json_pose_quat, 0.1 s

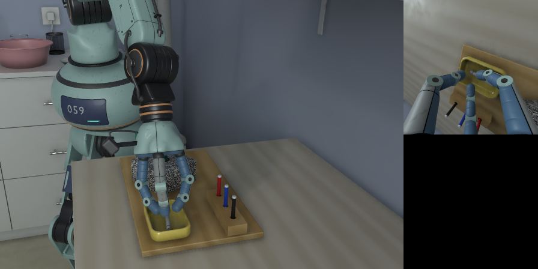R 536 392 58, 37 20 -91, -90 -18 -40, 23, tips 0 -20 147, 16 10 147, -17 10 147. Base. Camera 1126 563 446, -91 -17 -38, -19 98 2
{"arm": {"position": [0.536, 0.392, 0.058], "rotation": [0.196, -0.764, 0.609, -0.083], "gripper": 0.023, "thumb": [0.000, -0.020, 0.147], "index": [0.016, 0.010, 0.147], "middle": [-0.017, 0.010, 0.147]}, "base": [0.000, 0.000, 0.000]}

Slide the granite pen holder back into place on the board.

{"arm": {"position": [0.535, 0.392, 0.065], "rotation": [0.196, -0.762, 0.612, -0.083], "index": [0.017, 0.010, 0.147]}}
